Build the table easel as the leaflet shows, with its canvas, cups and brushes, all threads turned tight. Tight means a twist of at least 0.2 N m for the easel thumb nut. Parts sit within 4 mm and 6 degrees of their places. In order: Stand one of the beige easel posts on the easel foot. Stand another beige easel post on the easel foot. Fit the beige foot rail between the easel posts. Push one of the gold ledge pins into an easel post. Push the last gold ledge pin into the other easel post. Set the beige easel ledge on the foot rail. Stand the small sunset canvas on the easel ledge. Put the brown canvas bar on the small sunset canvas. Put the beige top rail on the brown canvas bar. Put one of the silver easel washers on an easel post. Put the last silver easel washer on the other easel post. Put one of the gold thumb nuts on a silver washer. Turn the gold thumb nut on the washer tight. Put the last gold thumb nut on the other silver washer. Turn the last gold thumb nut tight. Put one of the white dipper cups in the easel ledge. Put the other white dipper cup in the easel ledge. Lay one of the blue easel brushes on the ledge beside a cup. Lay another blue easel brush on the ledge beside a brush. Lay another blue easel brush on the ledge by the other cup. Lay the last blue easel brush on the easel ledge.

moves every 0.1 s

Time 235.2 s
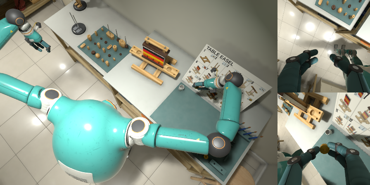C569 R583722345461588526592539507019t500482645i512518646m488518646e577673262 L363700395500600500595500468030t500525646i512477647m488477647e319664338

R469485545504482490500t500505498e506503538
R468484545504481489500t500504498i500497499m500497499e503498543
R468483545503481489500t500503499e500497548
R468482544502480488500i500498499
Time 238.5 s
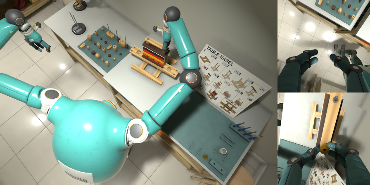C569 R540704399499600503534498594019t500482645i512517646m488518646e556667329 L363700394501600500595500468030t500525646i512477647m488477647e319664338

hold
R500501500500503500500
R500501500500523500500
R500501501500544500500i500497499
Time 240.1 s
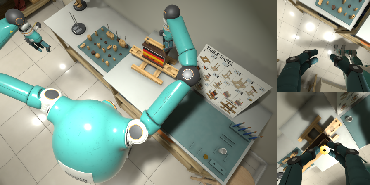C569 R540705400500600499520499402018t500482645i512517646m488519646e553661329 L362700395501600500595500468030t500525646i512477647m488477647e319664337

R502500500501556500500
R501500500500556501500i500499500m500496499
R501501500500555501500t500502499e498494498
R501501499500555500500
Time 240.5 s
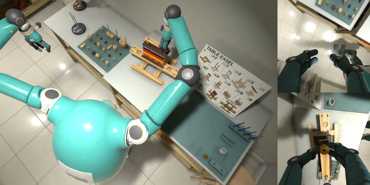C569 R541705400498600500434499425018t500482645i512517646m488518646e552660329 L363700395501600500595500467030t500525646i512477647m488477647e319664338

R501500498501556500500
R501500499501556501500
R500500499500555501500
R500500499500555500500t500503499
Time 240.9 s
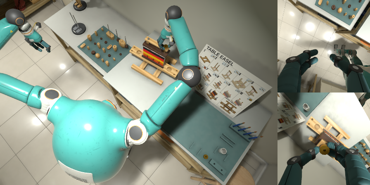C569 R541705400498600500400498497018t500482645i512516646m488518646e552658327 L363700395501600500595500467030t500525646i512477647m488477647e319664337

R500500499500556500500e497491497
R500500499501556501500
R499500499501555500500
R500500499500552500500
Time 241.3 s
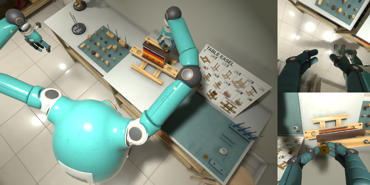C569 R541705399498600502430498571018t500482645i512517646m488518646e552654325 L363700394501600500595500468030t500525646i512477647m488477647e319664337

R500500500500533500500
R500500500500512500500
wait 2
Rm500498499
Rt500501500m500499500
R500499500t500499500i500501500m500501500
Rt500498500i500503500m500502500
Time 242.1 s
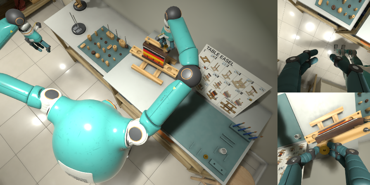C569 R541705399499600502445498584020t500481645i512517646m488519646e551654325 L363700395501600500595500467030t500525646i512477647m488477647e319664337

Rt500496500i500504500m500504500
Rt500495500i500505500m500505500
Rt500493500i500507500m500506500
Ri500506500
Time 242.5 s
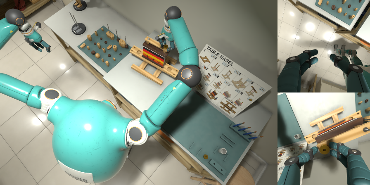C569 R541705399499600502445498584029t500476645i512522646m488523646e551654325 L363700395501600500595500467030t500525646i512477647m488477647e319664337

hold
hold
Ri500501500
R500499500
R500497500
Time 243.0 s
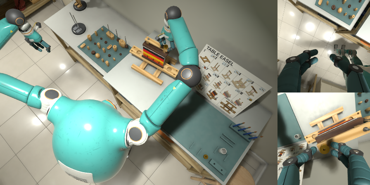C569 R541704399499600502445498584036t500473645i512526646m488526646e551654325 L363700395501600500595500467030t500525646i512477647m488477647e319664337

R500494500
R500493500500496500500
R500494500500476500500
R501497501500454500500
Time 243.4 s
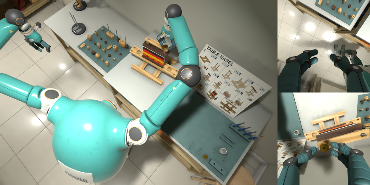C569 R541702399498600502426497568036t500473645i512526646m488526646e551653325 L363700395501600500595500468030t500525646i512477647m488477647e319664337

R501499501500444499500
R501500501499441499500
R500499501499441499500e500505503
R499500501500441499500
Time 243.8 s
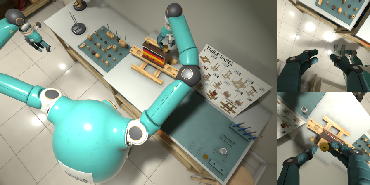C569 R541702400498600501401499488036t500473645i512526646m488526646e551656327 L363700395501600500595500467030t500525646i512477647m488477647e319664337

R499500501500441500500
R500500501500441500500
R500500501500441499500e500503503
R499500501500441499500
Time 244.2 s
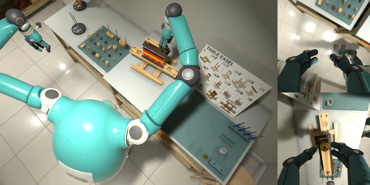C569 R541702400498600501446500416036t500473645i512526646m488526646e552658328 L363700395501600500595500467030t500525646i512477647m488477647e319664337

R498500501500441499500
R499500501500441499500
R499500500500442499500
R499500500499441499500
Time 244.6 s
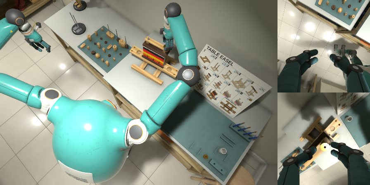C569 R540702400499600501530501405036t500473645i512526646m488526646e552661329 L363700395501600500595500467030t500525646i512477647m488477647e319664337

R499500500499441499500e499501501
R498500500500441499500
R499500499500441499500
R500499498500441499500
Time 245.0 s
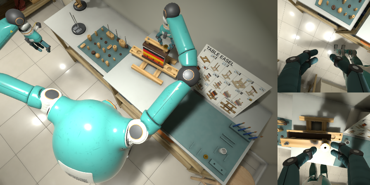C569 R540702400500600501593500462036t500473645i512526646m488526646e553662329 L363700395501600500595500467030t500525646i512477647m488477647e319664338

R500500499500441500500
R500501499499441500500
R500500499499441499500
R500500499500441499500e502501499
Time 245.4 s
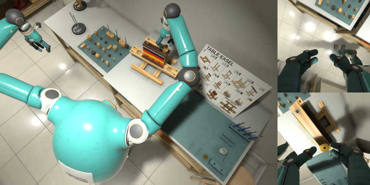C569 R540702399500600501588500547036t500473645i512526646m488526646e554664330 L363700395501600500595500468030t500525646i512477647m488477647e319664338

R500502499500441499500
R501504499500441499500
R501509499499441499500
R501508500499445500500
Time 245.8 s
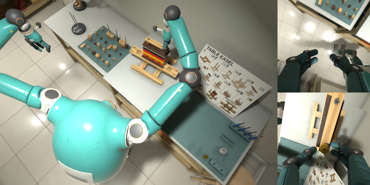C569 R540704399499600502521499598036t500473645i512526646m488526646e556666329 L363700395501600500595500467030t500525646i512477647m488477647e319663337

R500505500500466500500
R500501500500488500500
R500500500500498500500
hold
Rt500504500i500496500m500496500
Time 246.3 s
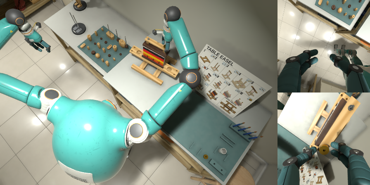C569 R540705399499600502501498600036t500473645i512526646m488526646e556668329 L363700395501600500595500467030t500525646i512477647m488477647e319663337

Rt500505500i500495500
Rm500496500
Rt500505500i500495500m500496500
Rt500505500i500495500m500496500
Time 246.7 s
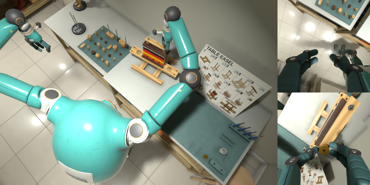C569 R540705399499600502501498600026t500478645i512521646m488522646e556668329 L363700395501600500595500468030t500525646i512477647m488477647e319663337

Rm500496500
Rt500503499m500498499
Rt500507497i500495498m500495498
Rt500510497i500493498m500492498
Rt500508497i500494498m500493498
R500499500500504500500t500508497m500492498
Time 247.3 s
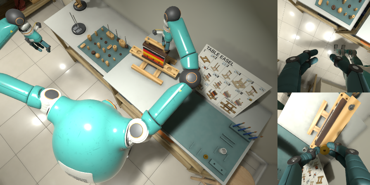C569 R540705399499600502501498600017t500483645i512516646m488519646e556668329 L363700395501600500595500467030t500525646i512477647m488477647e319663337

R499500500500524500500
R499500500500546500500t500507498e497493499
R499500501500557500500t500506498i500496499m500493498
R500500501501559501500i500497499
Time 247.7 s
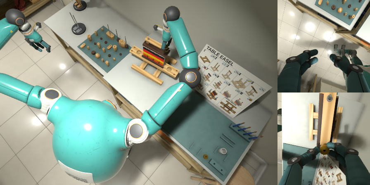C569 R540705399500600501545499589017t500483645i512516646m488519646e555666329 L363700395501600500595500467030t500525646i512477647m488477647e319664338

R500500501501559501500t500506498m500494498
R500500501500559501500t500505498
R499501501500559501500m500495499
R500501501500559500500i500498500
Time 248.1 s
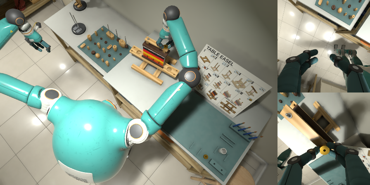C569 R540705400500600501597500523017t500483645i512516646m488519646e555665329 L363700395501600500595500467030t500525646i512477647m488477647e319664338

R500500501500559500500t500505499e496493500
R501500501500559501500
R501501501501559501500
R501501500501559500500t500504499i500498499m500495499
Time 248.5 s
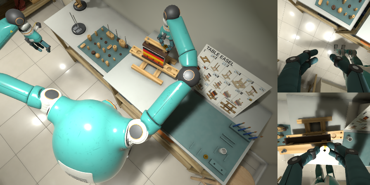C569 R540705400499600500580501440018t500483645i512516646m488519646e553663329 L363700395501600500595500468030t500525646i512477647m488477647e319664338

R501501500500559500500t500503499i500499499m500496499
R501501500500559501500t500502499m500497499
R501501500500559501500t500501499i500501500e498494499
R502500500500559500500
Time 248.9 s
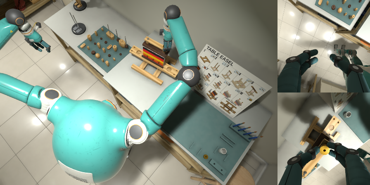C569 R540705400499600500494500400018t500482645i512516646m488519646e553661329 L363700395501600500595500468030t500525646i512477647m488477647e319664337

R502500500501559500500t500503499i500499500m500496499
R502501499501559500500t500506498i500496499m500495499
R501500498500559501500t500507498i500495499m500494499
R500500499500559501500
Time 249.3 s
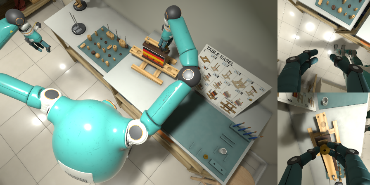C569 R541705400498600500419499441017t500483645i512516646m488518646e553659328 L363700394501600500595500467030t500525646i512477647m488477647e319663337

R500500499501560500500t500506498i500496499e498491496
R500500499501560500500t500505499i500497499m500496499
R500500498500559501500t500503499i500498499
R500500499500559501500m500497499
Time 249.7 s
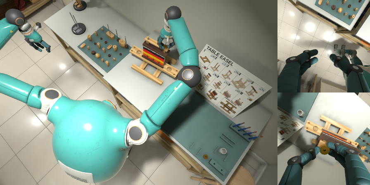C569 R541705399498600501403498524017t500482645i512516646m488518646e552656326 L363700394501600500595500467030t500525646i512477647m488477647e319664338

R500500499500559500500t500502499i500499500m500498499
R499500499500555500500
R499500499500535500500
hold
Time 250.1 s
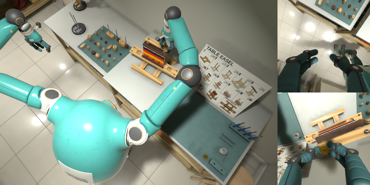C569 R541705399499600501444498583018t500482645i512517646m488519646e551654325 L363700395501600500595500468030t500525646i512477647m488477647e319664338

Rm500497499
Rt500503499i500498499
Rt500502499
Rt500501500i500499500m500499500
Rt500499500i500501500m500501500
Rt500498500i500503500m500503500
Rt500496500i500504500m500504500
Rt500495500i500505500m500505500
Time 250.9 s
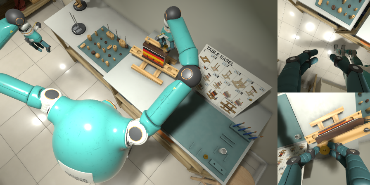C569 R541705399499600501445499584023t500480645i512519646m488521646e551654325 L363700395501600500595500467030t500525646i512477647m488477647e319664338

Rt500493500i500508500m500506500
Rm500504500
Rt500496500
hold
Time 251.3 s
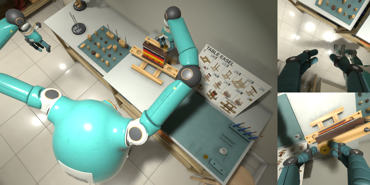C569 R541705399499600501445499584035t500474645i512525646m488526646e551654325 L363700395501600500595500467030t500525646i512477647m488477647e319664338

R500499501
R500498501
R500497500
R500494499
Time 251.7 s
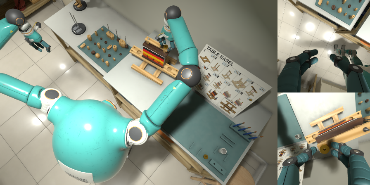C569 R541704399499600501445499584037t500473645i512526646m488526646e551654326 L363700395501600500595500467030t500525646i512477647m488477647e319664338

R500493500501497500500
R500494501501476500500
R501497501500454500500e500502503
R501499501499443499500
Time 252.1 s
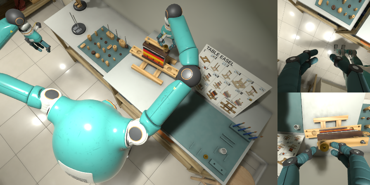C569 R541702399498600502414498551037t500472645i512526646m488526646e551654326 L363700395501600500595500467030t500525646i512477647m488477647e319664338

R500500501499441499500
R500500501500441499500
R500500501500441500500
R500500501499441500500
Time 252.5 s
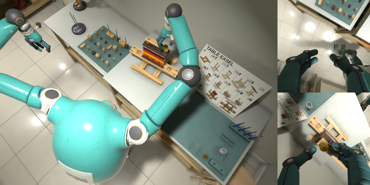C569 R541702400498600501406499467037t500472645i512526646m488526646e552657327 L363700394501600500595500467030t500525646i512477647m488477647e319664338

R500500502500441499500e499502503
R499500502500441499500
R499499501500441499500
R499500500499441499500
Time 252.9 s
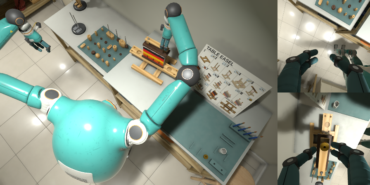C569 R541702400499600501455500411037t500472645i512526646m488526646e552659328 L363700395501600500595500468030t500525646i512477647m488477647e319664337

R499500500499441499500
R499500500500441499500
R498500500500441500500
R499500500500441500500
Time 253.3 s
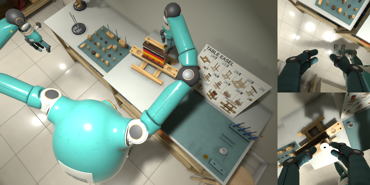C569 R540702400499600501550501413037t500472645i512526646m488526646e553661329 L363700395501600500595500467030t500525646i512477647m488477647e319664338

R499500500500441499500e501502501
R499501499500441499500
R499500499499441499500
R500500499499441499500
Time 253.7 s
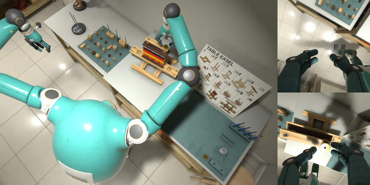C569 R540702400500600501599500483037t500472645i512526646m488526646e553663330 L363700394501600500595500468030t500525646i512477647m488477647e319664337

R500500499500441499500
R500501498500441500500e503501498
R500500499500441499500
R500501499500441499500
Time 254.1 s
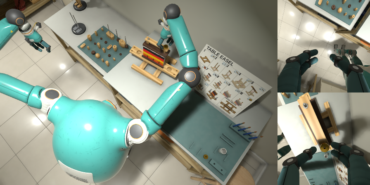C569 R540702399500600502576499565037t500472645i512526646m488526646e554664329 L363700395501600500595500467030t500525646i512477647m488477647e319664338

R501505499499441499500
R501508500499441499500
R501508500500445500500
R500505500500465500500
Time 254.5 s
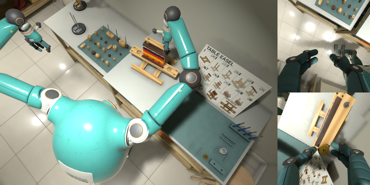C569 R540705399499600502505498600037t500472645i512526646m488526646e556668329 L363700395501600500595500467030t500525646i512477647m488477647e319664338

hold
R500500500500498500500
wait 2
Rt500504500i500497500m500496500
Rt500505500i500496500m500495500
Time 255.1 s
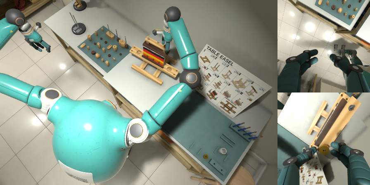C569 R540705399499600502500498600034t500474645i512525646m488525646e556668329 L363700395501600500595500468030t500525646i512477647m488477647e319664338

hold
Rt500505500i500496500m500495500
Rt500505500i500496500m500495500
Ri500496500
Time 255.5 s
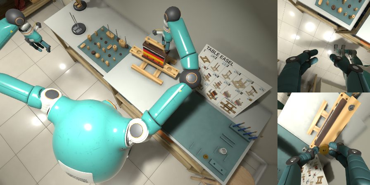C569 R540705399499600502501498600022t500480645i512520646m488519647e556668329 L363700395501600500595500467030t500525646i512477647m488477647e319664338

Ri500496500
Rt500505498i500497499m500496499
Rt500508497i500496499m500494498
Rt500505498i500499499m500496498
Rt500505499i500498500m500494499
Rm500494498
R500500500500504500500t500506498i500498499m500493498
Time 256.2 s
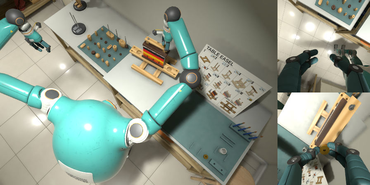C569 R540705399499600502500498600018t500482645i512517646m488519647e556668329 L363700395501600500595500467030t500525646i512477647m488477647e319664338

R499500500500524500500i500498499
R499500500500546500500e498494499
R499500501500557500500t500504499
R499500501500559501500
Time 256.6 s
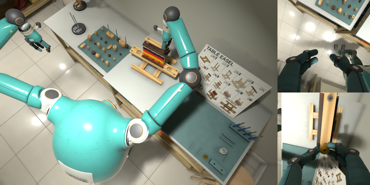C569 R540705399500600502554499584017t500483645i512517645m488518646e556666329 L363700395501600500595500468030t500525646i512477647m488477647e319664337

R499500501500559501500i500499500
R500500501500559501500m500495499
R500501501501559501500t500504499e498493499
R500501501501559500500
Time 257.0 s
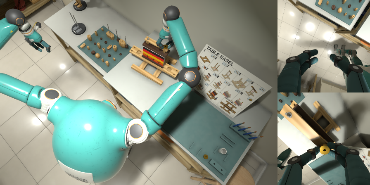C569 R540705400500600501599500512018t500483645i512517645m488518646e555665329 L363700395501600500595500467030t500525646i512477647m488477647e319664338

R500500500500559500500t500503499
R501501501500559501500
R501501501500559501500t500502499i500500501m500496499
R501500501500560501500
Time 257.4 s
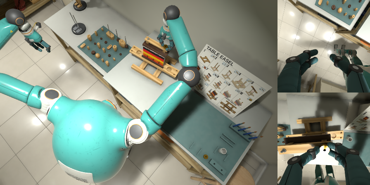C569 R540705400499600500573500432018t500482645i512517646m488518647e554663329 L363700395501600500595500467030t500525646i512477647m488477647e319664338

R501500501501560500500
R502500500501559500500i500499499
R502500500500559500500e498493496
R502500499500559501500
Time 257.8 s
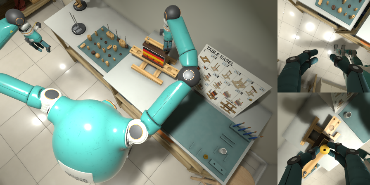C569 R541705400499600500494500400018t500482645i512517646m488518647e553661329 L363700395501600500595500467030t500525646i512477647m488477647e319664338

R501500499500559501500
R501501499500559500500
R501500499500559500500
R500500499501559500500i500498500
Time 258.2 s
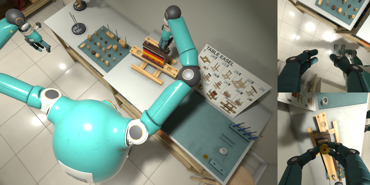C569 R541705400499600500419499441018t500482645i512518646m488518647e553660328 L363700395501600500595500468030t500525646i512477647m488477647e319664338

R500500499501559500500e499492495
R500500499501559501500
R500500498500559501500t500503499
R500500498500559501500
